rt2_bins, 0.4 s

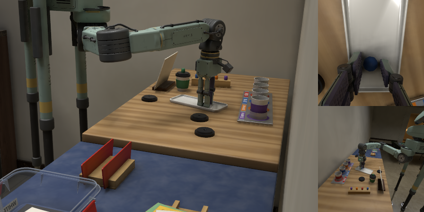R 669 -14 27, 0 0 -100, 34 94 0, 31. Base. Camera 917 -1405 445, -28 91 -30, 95 30 3

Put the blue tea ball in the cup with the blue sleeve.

0 128 128 127 128 128 128 219 128 128 128
